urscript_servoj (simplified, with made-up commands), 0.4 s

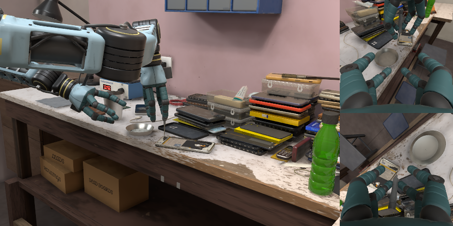R joints 80 28 -77 74 -109 98 166, 576 -179 789, 6 -14 -99, 55 83 -8, 44, tips 19 -30 131, 19 30 131, -19 9 129, -19 -14 131. L joints 61 37 -86 108 -154 25 -48, 514 -62 778, 52 -74 -42, -82 -57 0, 87, tips 19 52 131, 19 -51 131, -19 -18 131, -19 18 131. Torso joints 540. Camera -100 -897 1070, 68 68 -27, 71 -71 1
right: servoj([1.3884, 0.4868, -1.3473, 1.2828, -1.9100, 1.7034, 2.9037])
right: rq_move(155)
right: set_thumb([0.019, -0.030, 0.131])
right: set_index([0.019, 0.030, 0.131])
right: set_middle([-0.019, 0.009, 0.129])
right: set_ring([-0.019, -0.014, 0.131])
left: servoj([1.0613, 0.6486, -1.5004, 1.8863, -2.6893, 0.4355, -0.8368])
left: rq_move(57)
left: set_thumb([0.019, 0.052, 0.131])
left: set_index([0.019, -0.051, 0.131])
left: set_middle([-0.019, -0.018, 0.131])
left: set_ring([-0.019, 0.018, 0.131])
set_torso([0.540])

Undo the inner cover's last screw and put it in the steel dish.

right: servoj([1.3832, 0.4885, -1.3493, 1.2830, -1.9126, 1.6976, 2.9032])
right: set_middle([-0.019, -0.005, 0.122])
right: set_ring([-0.019, 0.004, 0.123])
left: servoj([1.0617, 0.6480, -1.5009, 1.8849, -2.6885, 0.4348, -0.8373])
left: rq_move(58)
left: set_thumb([0.019, 0.051, 0.131])
left: set_middle([-0.019, -0.018, 0.130])
left: set_ring([-0.019, 0.018, 0.130])
